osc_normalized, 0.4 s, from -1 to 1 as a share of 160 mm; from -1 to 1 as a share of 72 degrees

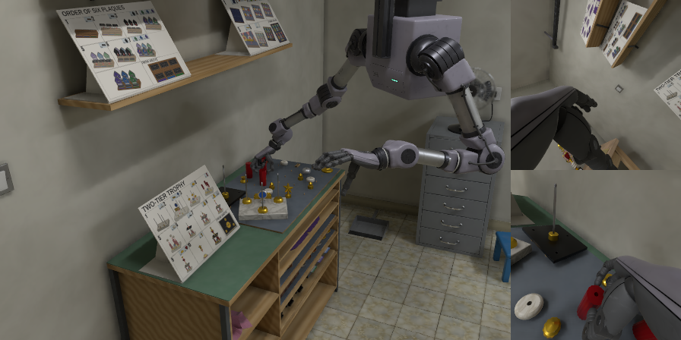R 342 -636 72, 9 23 -97, 91 -42 -2, 24, tips 16 20 108, 23 74 110, 5 43 74, -11 40 66, -27 38 59. L 420 286 427, 76 4 -65, -65 20 -73, 96, tips 15 12 123, 26 -105 124, 5 -106 125, -16 -106 122, -40 -102 103. Base. Camera 964 1413 975, -25 -89 -38, -96 29 -4

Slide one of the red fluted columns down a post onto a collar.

[0.000, 0.000, 0.000, 0.000, 0.000, 0.000, 0.67, 0.000, 0.033, 0.004, -0.001, -0.038, 0.000, 0.000, 0.000, 0.000, 0.000, 0.000, 0.000, 0.000, 0.000, 0.000, 0.000, 0.000, 0.000, 0.000, 0.000, 0.000, -1.00, 0.000, 0.000, 0.000, 0.000, 0.000, 0.000, 0.000, 0.000, 0.000, 0.000, 0.000, 0.000, 0.000, 0.000, 0.000, 0.000, 0.000, 0.000]
